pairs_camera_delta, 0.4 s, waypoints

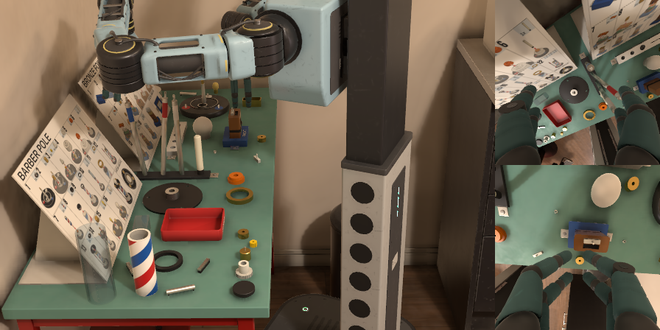R -16 -181 2000, 5 88 47, -4 -47 88, 14, tips 19 -15 131, 19 15 131, -19 16 131, -19 -15 131. L -288 -194 1733, 5 88 47, 54 -42 73, 112, tips 19 66 131, 19 -66 131, -19 -66 131, -19 66 131. Base. Camera 906, -5 -88 -47

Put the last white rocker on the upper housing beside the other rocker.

R: position x=+51 y=+114 z=-61 rotation rx=-1.3 ry=-20.6 rz=-11.0 thumb thumb_x=+0 thumb_y=+0 thumb_z=+0 index index_x=+0 index_y=+0 index_z=+0 middle middle_x=+0 middle_y=+0 middle_z=+0 ring ring_x=+0 ring_y=+0 ring_z=+0 | L: position x=+0 y=+1 z=+0 rotation rx=+0.1 ry=+0.0 rz=-0.1 index index_x=+0 index_y=+0 index_z=+0 ring ring_x=+0 ring_y=+0 ring_z=+0
